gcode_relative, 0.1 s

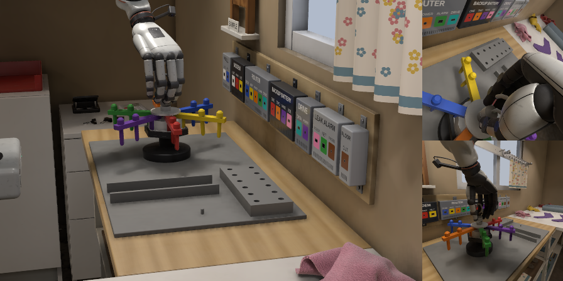R 573 35 178, 1 1 -100, 33 -94 0, 20, tips 21 44 176, 30 84 178, 6 87 177, -17 81 173, -39 84 155. Base. Camera 243 -1760 583, 23 93 -28, 97 -24 0

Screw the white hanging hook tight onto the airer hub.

G91 G1 X-0.5 Y-0.7 Z0.8 A-0.1 B-0.1 C-10.4 S5.9
